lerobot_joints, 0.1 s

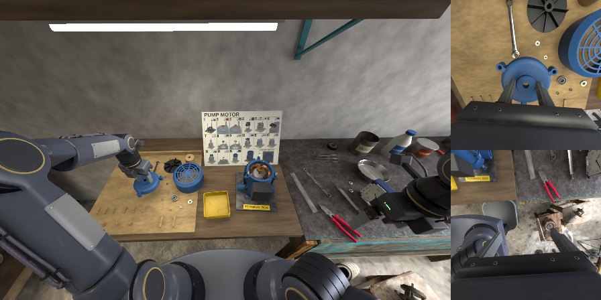R joints -28 -40 -24 114 -36 104 1, 173 -379 1172, 0 0 -100, 0 -100 0, 104. L joints 13 25 -3 99 -23 53 -14, 449 347 976, 0 -1 -100, -19 -98 1, 43. Torso joints 561. Base. Camera 52 -2 1575, 69 -2 -73, -3 -100 0
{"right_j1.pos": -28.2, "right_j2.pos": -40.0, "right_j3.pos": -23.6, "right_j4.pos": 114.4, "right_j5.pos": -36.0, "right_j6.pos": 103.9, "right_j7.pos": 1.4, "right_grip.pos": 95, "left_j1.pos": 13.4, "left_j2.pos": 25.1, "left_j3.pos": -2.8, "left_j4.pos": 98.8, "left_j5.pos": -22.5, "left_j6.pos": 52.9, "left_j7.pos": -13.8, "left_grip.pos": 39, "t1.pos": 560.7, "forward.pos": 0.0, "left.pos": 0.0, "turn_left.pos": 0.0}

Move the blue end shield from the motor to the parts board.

{"right_j1.pos": -28.2, "right_j2.pos": -40.0, "right_j3.pos": -23.6, "right_j4.pos": 114.5, "right_j5.pos": -36.0, "right_j6.pos": 103.8, "right_j7.pos": 1.4, "right_grip.pos": 95, "left_j1.pos": 19.5, "left_j2.pos": 28.2, "left_j3.pos": -4.7, "left_j4.pos": 94.7, "left_j5.pos": -20.5, "left_j6.pos": 51.0, "left_j7.pos": -17.0, "left_grip.pos": 30, "t1.pos": 560.9, "forward.pos": -0.1, "left.pos": -0.1, "turn_left.pos": 0.0}
